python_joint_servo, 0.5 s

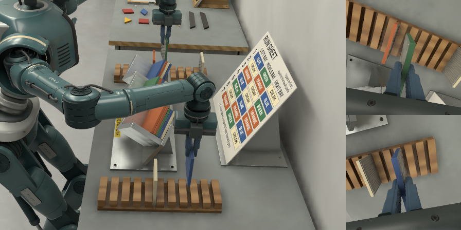R joints 101 55 -99 80 -82 92 -66, 518 -362 173, -2 3 -100, 100 1 -2, 9. L joints 97 66 -90 96 95 -96 -52, 459 367 179, -2 -3 -100, 99 14 -2, 9. Torso joints 382. Base. Camera 376 -1442 982, 6 84 -54, 100 -3 7
right.servo_j([1.769, 0.963, -1.728, 1.391, -1.430, 1.604, -1.155])
right.gripper.move(0.009)
left.servo_j([1.697, 1.151, -1.578, 1.668, 1.665, -1.673, -0.909])
left.gripper.move(0.009)
torso.move(0.382)
base.move(0.000, 0.000, 0.000)

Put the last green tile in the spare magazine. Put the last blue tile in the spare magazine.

right.servo_j([1.790, 0.967, -1.662, 1.359, -1.199, 1.767, -1.134])
right.gripper.move(0.000)
left.servo_j([1.771, 1.034, -1.563, 1.501, 1.911, -1.815, -0.117])
left.gripper.move(0.000)
torso.move(0.380)
